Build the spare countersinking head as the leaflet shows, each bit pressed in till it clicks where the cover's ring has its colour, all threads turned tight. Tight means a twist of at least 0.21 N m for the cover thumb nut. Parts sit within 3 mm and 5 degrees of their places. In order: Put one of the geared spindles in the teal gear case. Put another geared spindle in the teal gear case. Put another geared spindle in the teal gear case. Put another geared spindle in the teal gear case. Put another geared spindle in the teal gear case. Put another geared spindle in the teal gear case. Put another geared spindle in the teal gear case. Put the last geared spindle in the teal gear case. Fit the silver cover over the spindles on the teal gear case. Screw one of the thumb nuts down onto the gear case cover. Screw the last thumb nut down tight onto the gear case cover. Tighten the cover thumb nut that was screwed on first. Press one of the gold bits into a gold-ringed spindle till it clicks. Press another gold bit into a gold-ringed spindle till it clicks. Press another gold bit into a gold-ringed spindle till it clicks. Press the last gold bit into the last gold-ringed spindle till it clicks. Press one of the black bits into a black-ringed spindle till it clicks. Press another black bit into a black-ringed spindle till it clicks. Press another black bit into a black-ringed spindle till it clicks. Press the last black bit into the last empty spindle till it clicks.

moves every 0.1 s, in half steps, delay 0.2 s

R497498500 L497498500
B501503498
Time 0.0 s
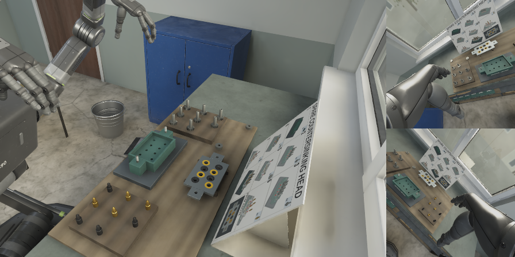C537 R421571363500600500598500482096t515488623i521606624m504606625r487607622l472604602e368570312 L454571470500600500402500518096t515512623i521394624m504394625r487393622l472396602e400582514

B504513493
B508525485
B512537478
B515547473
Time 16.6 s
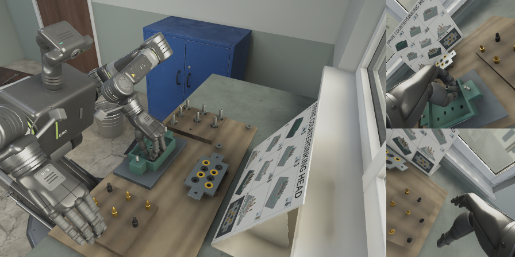C537 R448618329500600500591500458096t515488623i521606624m504606625r487607622l472604602e359609327 L474639402503600500409502542018t515470624i524438626m506436625r490459563l478460557e470588490

hold
L500482503r500501501l500501501
L498460504
L501442519r500501501
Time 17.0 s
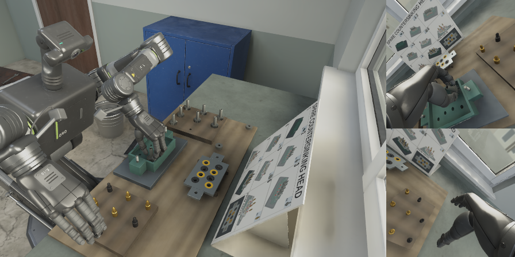C537 R448618329500600500591500458096t515488623i521606624m504606625r487607622l472604602e359609327 L474638402502600500409502542019t515470624i523436626m506436625r490459565l478460559e470587490

L510440547500504500500l501500500
L520454579500506500500e509492580
L526474604500510500500e515504605
L529492615501510502500e516518617
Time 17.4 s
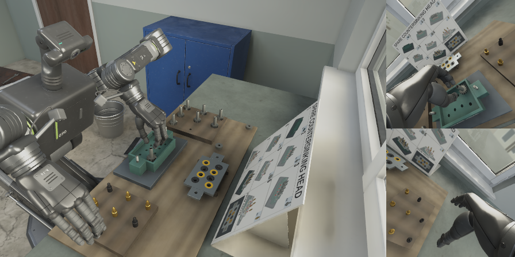C537 R448618329500600500591500458096t515488623i521606624m504606625r487607622l472604602e359609327 L476628409503600500410502544019t515470624i523436626m506436625r490460566l479461559e469585499

L529498618500510503500e514530621
L527500616501510502500e505534620
L527498616501510502500e497538618
L527500616501510502500e490546616
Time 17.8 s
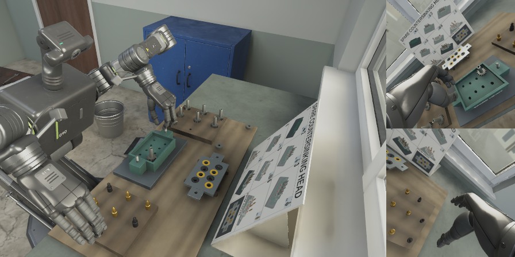C537 R449617329500600500591500458096t515488623i521606624m504606625r487607622l472604602e359609327 L482627431502600499413502550019t515470624i523436626m506436625r490460566l479461559e471589523

L527502616501510502500e482550612
L524518601501510502500
L517544574501508502500
L509558540501506502500
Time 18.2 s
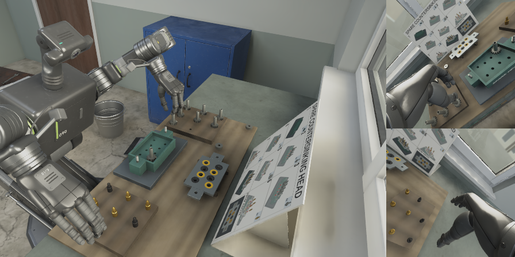C537 R448618329500600500591500458096t515488623i521606624m504606625r487607622l472604602e359609327 L487629454501600500417501556019t515470624i523436626m506436625r490460566l479461559e468599545

L505556516501504502500
L501536504
L498518501
hold
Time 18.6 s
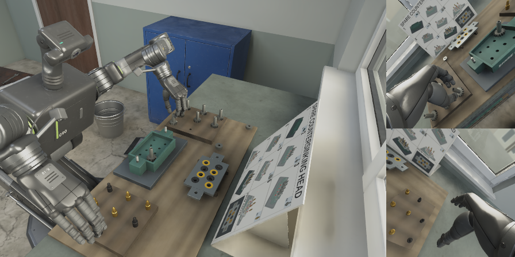C537 R449618329500600500591500458096t515488623i521606624m504606625r487607622l472604602e359609327 L488639459500600500419500559019t515470624i523436626m506436625r490460566l479461559e468606551

hold
hold
L498500501t500497500i500503500m500503500
Lt500495500i500506500m500505500
L498500501m500505500
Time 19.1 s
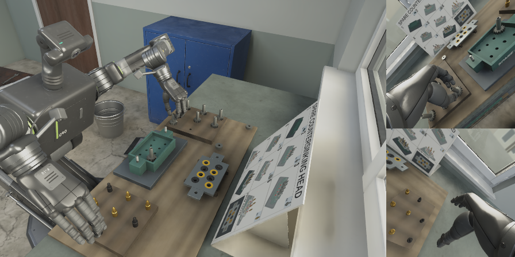C537 R448618329500600500591500458096t515488623i521606624m504606625r487607622l472604602e359609327 L488640459500600500419500559018t515470624i523436626m506437625r490460566l479461559e468607551

Lt500495500i500506500m500505500
Lt500496500i500506500m500505500
Lt500496500i500506500m500505500
Lt500501500i500504500m500505500
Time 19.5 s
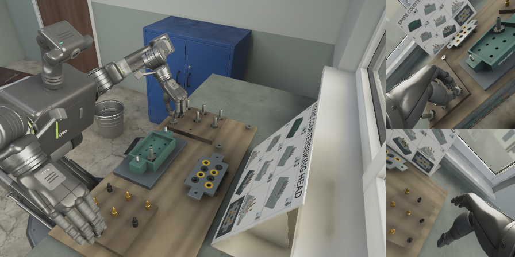C537 R448618329500600500591500458096t515488623i521606624m504606625r487607622l472604602e359609327 L488640459500600500419500559006t515464625i524443626m506443625r490460566l479461559e468607551

Lt500496499i500503499m500501499
Lt500495498r500499498l500500499
Lt500494498r500500497l500500498
L498490501i499501499m500501499l500500497
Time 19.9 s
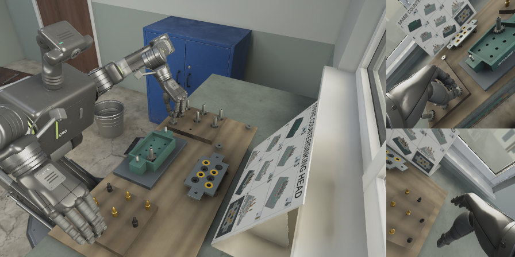C537 R448618329500600500591500458096t515488623i521606624m504606625r487607622l472604602e359609327 L488640458500600500419500559004t515465625i524446626m506445625r490460566l479461559e468607551

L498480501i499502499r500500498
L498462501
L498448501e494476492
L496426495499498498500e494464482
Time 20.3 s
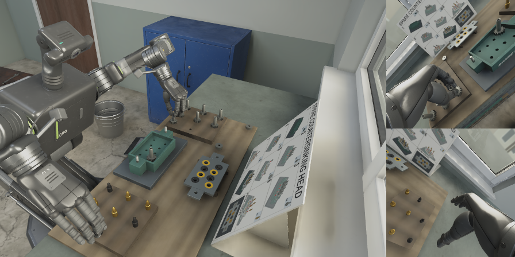C537 R449618329500600500591500458096t515488623i521606624m504606625r487607622l472604602e359609327 L488637458500600500419500559004t515463624i524445626m506444625r491460563l479460556e468606551

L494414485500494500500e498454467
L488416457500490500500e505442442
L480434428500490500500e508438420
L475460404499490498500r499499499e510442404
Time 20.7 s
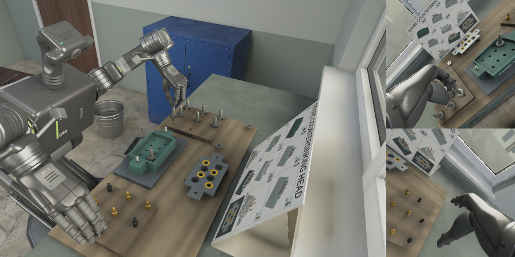C537 R448617329500600500591500458096t515488623i521606624m504606625r487607622l472604602e359609327 L487622455500600500417500556000t515460623i524447625m506445625r491460562l479461556e467597545

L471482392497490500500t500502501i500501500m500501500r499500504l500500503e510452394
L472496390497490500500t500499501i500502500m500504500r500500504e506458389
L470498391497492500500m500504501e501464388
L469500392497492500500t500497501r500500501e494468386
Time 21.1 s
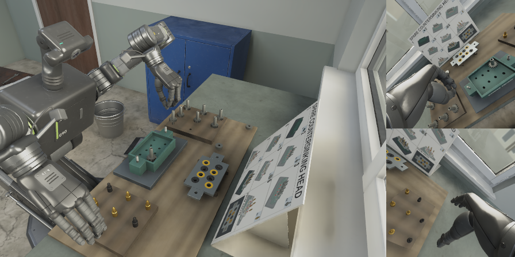C537 R449618329500600500591500458096t515488623i521606624m504606625r487607622l472604602e359609327 L483617434500600499413500550000t515461624i524448625m506447625r490460565l479461558e469586525

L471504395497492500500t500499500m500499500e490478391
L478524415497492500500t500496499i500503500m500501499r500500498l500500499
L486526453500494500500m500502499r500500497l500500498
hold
